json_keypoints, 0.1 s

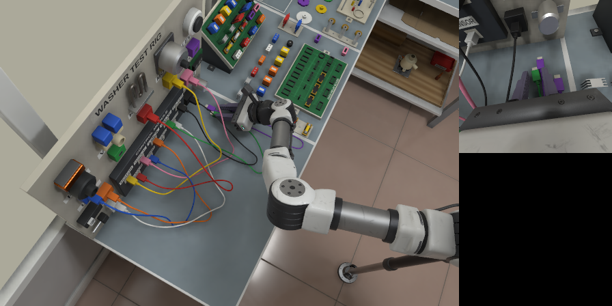R 901 -9 36, 76 31 -58, 38 -93 0, 26. Camera 543 465 1095, 21 -34 -92, -72 -69 9
{"arm": {"points": [810.5, -45.9, 105.2, 892.6, 12.4, 35.9, 909.8, -30.0, 35.8]}}

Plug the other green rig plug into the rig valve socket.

{"arm": {"points": [815.5, -41.3, 89.9, 897.6, 16.7, 20.6, 914.8, -25.7, 20.6]}}
